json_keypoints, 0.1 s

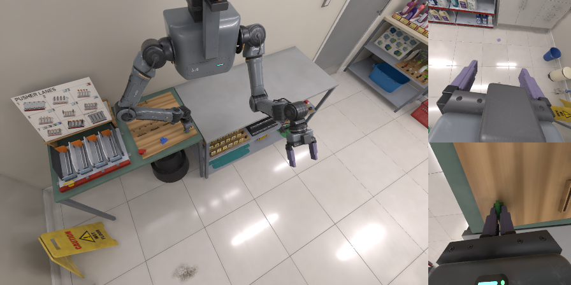R 62 -152 891, -1 0 -100, -98 -20 0, 10. L 674 219 1366, 78 0 -62, 0 -100 0, 94. Base. Camera 853 -270 2075, -46 20 -87, 33 94 4
{"right": {"points": [63.0, -153.0, 1010.8, 77.2, -149.4, 890.7, 47.5, -155.6, 890.9]}, "left": {"points": [580.5, 219.6, 1440.2, 674.4, 162.4, 1365.5, 674.5, 276.4, 1365.6]}, "base": [0.0, 0.0, 0.000]}

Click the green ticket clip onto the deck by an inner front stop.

{"right": {"points": [62.9, -153.1, 1010.9, 72.1, -150.4, 890.8, 52.5, -154.5, 890.9]}, "left": {"points": [580.5, 219.5, 1440.2, 674.4, 162.4, 1365.6, 674.5, 276.4, 1365.6]}}
